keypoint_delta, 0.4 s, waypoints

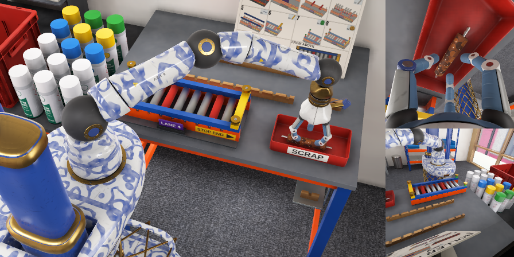R 342 1024 872, 0 100 0, -31 0 -95, 49, tips 0 -32 146, 28 16 147, -28 16 147. Base. Camera 1077, -1 75 66, 100 1 0

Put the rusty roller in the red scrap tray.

R500496500499500500499499500t500499500i500500500m500500500
